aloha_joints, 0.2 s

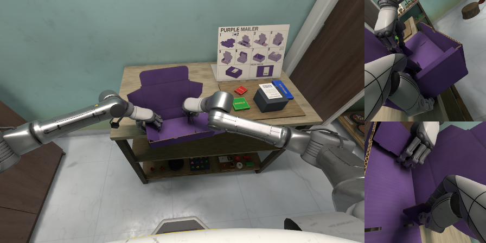R joints 36 42 -58 109 31 -44 4, 632 -87 867, 34 0 -94, 43 89 16, 0, tips 18 44 132, 18 57 135, 7 49 68, -11 47 60. L joints 46 48 -63 104 82 -49 -31, 577 108 840, 0 -4 -100, -10 99 -4, 40, tips 16 -32 133, 25 -89 135, 6 -88 136, -12 -91 132. Torso joints 785. Base. Head -5 52. Camera 130 -7 1476, 60 -6 -79, -9 -100 0
[0.808, 0.832, -1.097, 1.810, 1.426, -0.852, -0.541, 0.39, 0.016, -0.032, 0.133, 0.025, -0.089, 0.135, 0.006, -0.088, 0.136, -0.012, -0.091, 0.132, 0.623, 0.734, -1.014, 1.901, 0.537, -0.766, 0.075, 0.00, 0.018, 0.044, 0.132, 0.018, 0.057, 0.135, 0.007, 0.049, 0.068, -0.011, 0.047, 0.060, 0.785, 0.000, 0.000, 0.000, -0.092, 0.915]

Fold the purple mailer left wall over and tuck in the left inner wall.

[0.790, 0.843, -1.074, 1.807, 1.473, -0.828, -0.592, 0.24, 0.016, -0.040, 0.131, 0.024, -0.081, 0.134, 0.006, -0.084, 0.134, -0.012, -0.089, 0.131, 0.621, 0.733, -1.015, 1.895, 0.533, -0.766, 0.074, 0.00, 0.023, 0.073, 0.118, 0.024, 0.026, 0.118, 0.007, 0.048, 0.068, -0.011, 0.047, 0.060, 0.785, 0.000, 0.000, 0.000, -0.091, 0.915]
